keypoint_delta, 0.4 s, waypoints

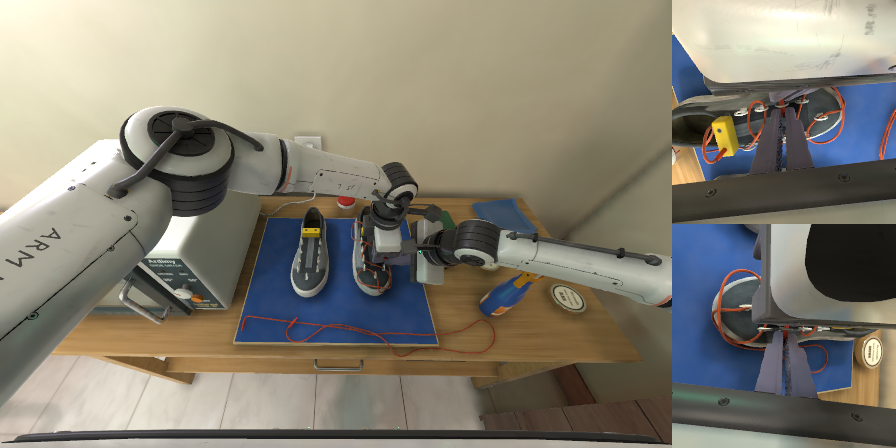R 142 525 339, -34 84 42, 11 -41 91, 5. L 107 513 340, 3 99 11, 1 11 -99, 6. Base. Head 0 49. Camera 609, 0 75 66, 100 0 0

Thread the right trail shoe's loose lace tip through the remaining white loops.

R500500500498506486502494513 L500500500501499505501501494 B500500500 E500500
